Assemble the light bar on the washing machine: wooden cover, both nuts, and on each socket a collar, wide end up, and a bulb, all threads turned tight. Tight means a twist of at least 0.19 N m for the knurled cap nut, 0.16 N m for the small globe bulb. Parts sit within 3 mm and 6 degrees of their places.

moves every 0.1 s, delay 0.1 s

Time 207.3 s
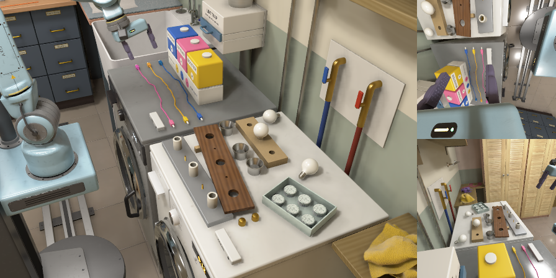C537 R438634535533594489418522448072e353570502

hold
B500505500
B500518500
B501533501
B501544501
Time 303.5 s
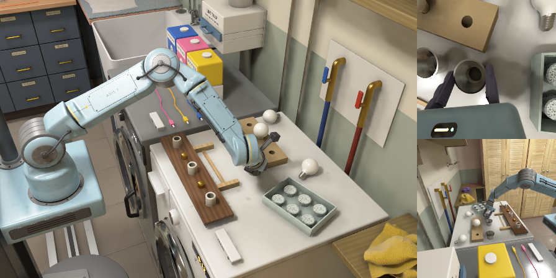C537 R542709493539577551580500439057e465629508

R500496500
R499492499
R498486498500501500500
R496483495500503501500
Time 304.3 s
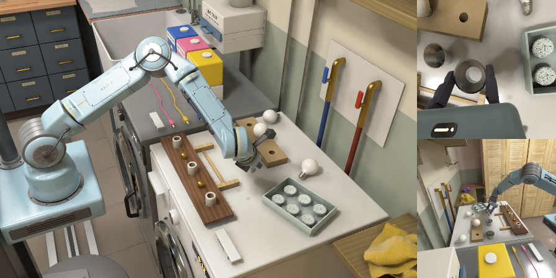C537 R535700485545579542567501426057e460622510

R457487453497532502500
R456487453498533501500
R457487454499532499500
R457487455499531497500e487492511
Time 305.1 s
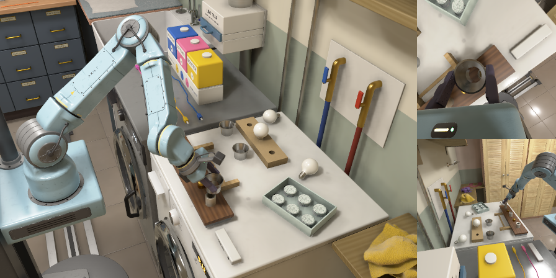C537 R502690448563577492487500401057e447611519

R497499495500503499500
hold
R500500500
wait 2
R500503500
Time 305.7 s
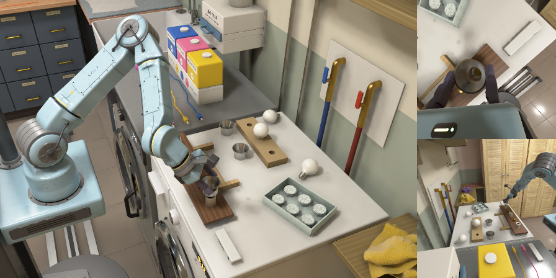C537 R500690446563577489483500401057e447611519

R501506500
R501509500
R501511500
R500513500
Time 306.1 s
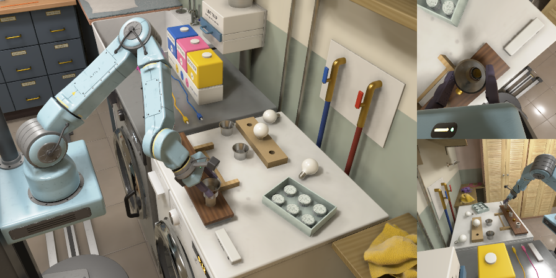C537 R500693446563577489483500401057e449612519

R500515500
R500515500
R500514500
R500511500
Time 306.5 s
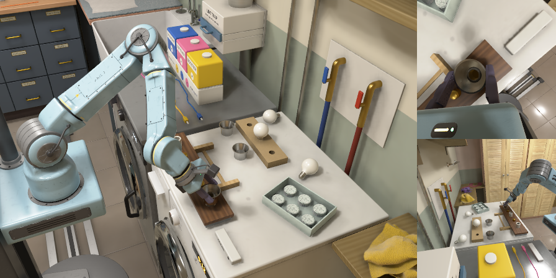C537 R500699446563577489483500401057e452617520

R500507500
R500503500
hold
hold
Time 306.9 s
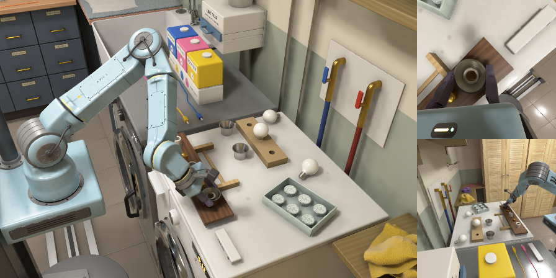C537 R500702446564576490483501401057e454620519

R500501500500500500510
R500501500500500500508
hold
hold
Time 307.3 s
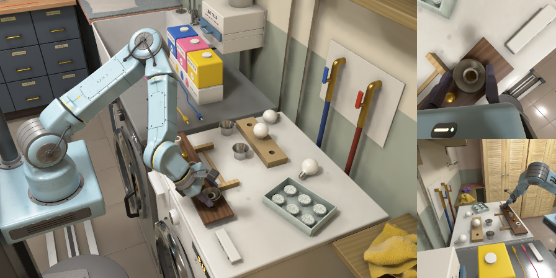C537 R500702446564576490483501401065e455620519

R500499499
R499499498
R497497498
R497493499
R496488501500500501504
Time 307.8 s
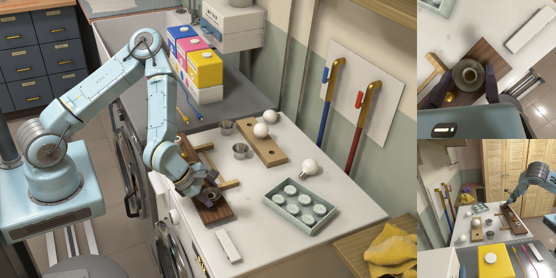C537 R500701445564576490483501401065e454620519

R496484503500499501500
R501487512500493502500
R512495524499485504500
R523502537499477505500
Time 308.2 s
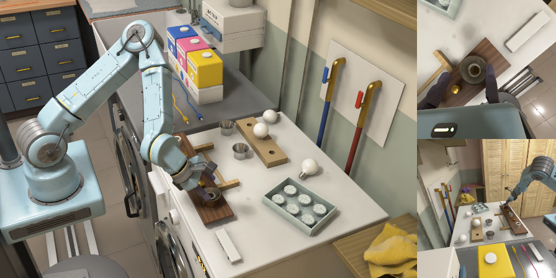C537 R499696448563578492487500401069e450613519

R530505549500470505500e497498501
R533506557500466505500
R534507559501465503500
R534507559502465501500
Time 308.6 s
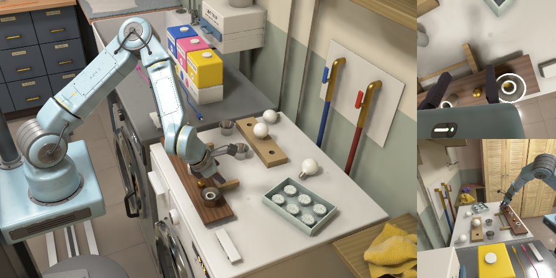C537 R510697468555582516529499404069e448612519

R533507561503464499500
R531506560504466497500e513512494
R526505553505470495500
R519504541504477496500
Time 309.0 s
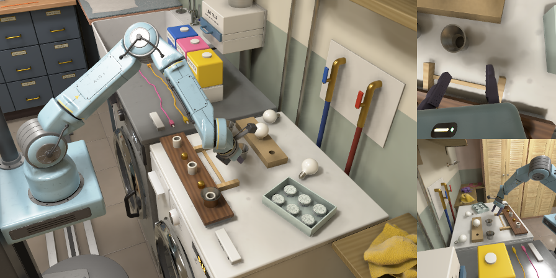C537 R524700494540581544573501431069e452615517

R512502525503486497500
R505501511502494498500
hold
hold
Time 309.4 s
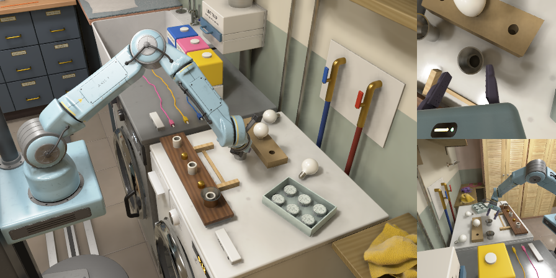C537 R530701506532577555587500450069e456618515

hold
R501501501
R502503503
R502508507
